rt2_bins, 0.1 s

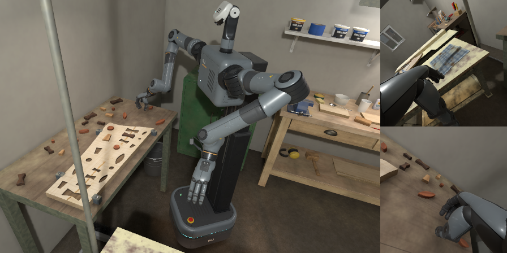R 402 -386 910, 0 0 -100, 69 -72 0, 28, tips 17 25 124, 26 69 125, 6 69 124, -13 40 67. L 322 456 984, 0 0 -100, -60 -80 0, 96, tips 17 13 122, 29 -106 123, 6 -107 125, -18 -107 121. Base. Camera 645 1065 1725, -33 -77 -54, -94 33 11

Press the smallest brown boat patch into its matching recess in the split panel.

0 116 113 128 128 128 125 182 128 128 128 128 128 128 128 128 128 128 128 128 128 128 128 128 128 128 0 128 128 128 128 128 128 128 128 128 128 128 128 128 128 128
